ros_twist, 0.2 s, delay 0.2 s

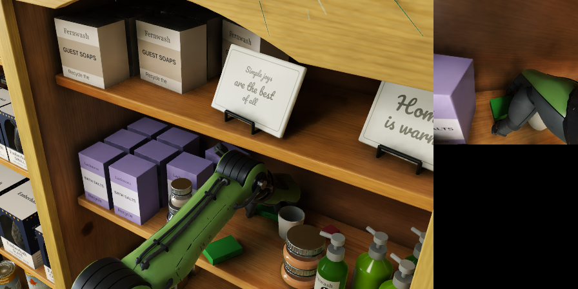R 818 -268 18, 27 28 -92, 82 -56 6, 49, tips 16 3 125, 15 90 126, 6 44 75, -10 40 66. Camera 97 -580 617, 74 45 -50, 52 -85 0

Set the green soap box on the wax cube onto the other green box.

twist: {linear: {x: 0.000, y: 0.000, z: 0.000}, angular: {x: 0.00, y: 0.00, z: 0.00}}
gripper: {position: 0.028}
thumb: {thumb_x: 0.002, thumb_y: 0.025, thumb_z: 0.000}
index: {index_x: 0.000, index_y: -0.034, index_z: 0.000}
middle: {middle_x: 0.000, middle_y: 0.000, middle_z: 0.000}
ring: {ring_x: 0.000, ring_y: 0.000, ring_z: 0.000}
